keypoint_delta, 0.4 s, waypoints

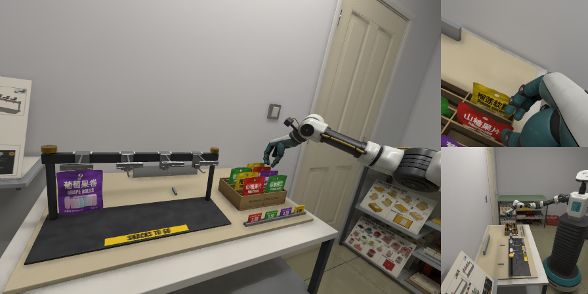R 245 234 803, -23 97 -12, -46 0 89, 18, tips 15 30 124, 24 63 126, 6 64 125, -10 40 66, -22 39 59. Base. Camera 1230, 3 24 97, 99 -14 0

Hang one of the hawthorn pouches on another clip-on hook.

R500515501502499495498499503t500500500r500500500l500500499 B500500500
